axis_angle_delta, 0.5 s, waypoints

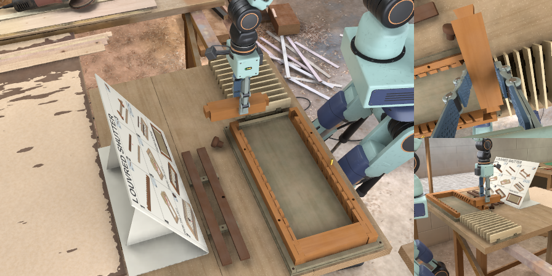R 425 104 104, 1 0 -100, 21 -98 0, 43. Camera 548 1135 1056, -2 -69 -73, -100 5 -2

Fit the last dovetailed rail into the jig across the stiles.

position: -8.6 1.4 -2.0; rotation: -0.02 0.30 0.95 1.6; gripper: 3.0
